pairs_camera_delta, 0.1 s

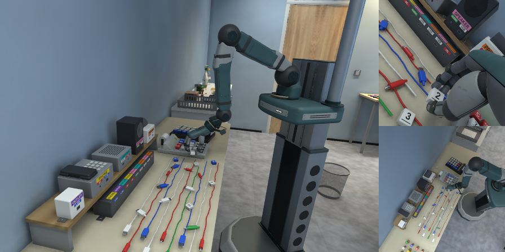R 14 125 1179, -21 94 27, -97 -17 -16, 19, tips 15 28 124, 24 61 126, 6 62 125. Base. Camera 1373, 5 -95 -32

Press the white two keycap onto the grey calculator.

position x=+12 y=-21 z=+62 rotation rx=+0.0 ry=+7.5 rz=+3.7 grip=-15 thumb thumb_x=+1 thumb_y=+11 thumb_z=-3 index index_x=-1 index_y=-5 index_z=-2 middle middle_x=+0 middle_y=-4 middle_z=-2 | base forward=+0 left=+0 turn_left=+0.0
